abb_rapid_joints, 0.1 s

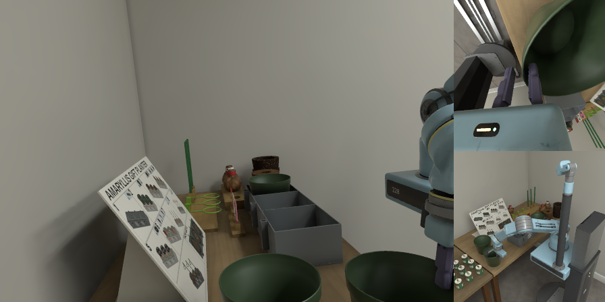R joints -87 58 -51 112 55 45 73, 379 371 113, 12 0 -99, 99 2 12, 24. Torso joints 581. Base. Camera 688 748 369, -5 -99 -12, -99 6 -9
MoveAbsJ [-86.8,58.1,-51.1,112.2,55.1,45.4,72.6], vmax, fine, tool0;
g_MoveTo 24.0;
Set_torso [581.4];
Set_base [0.0,0.0,0.0];

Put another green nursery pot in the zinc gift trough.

MoveAbsJ [-86.9,58.1,-51.1,112.4,55.5,45.3,72.2], vmax, fine, tool0;
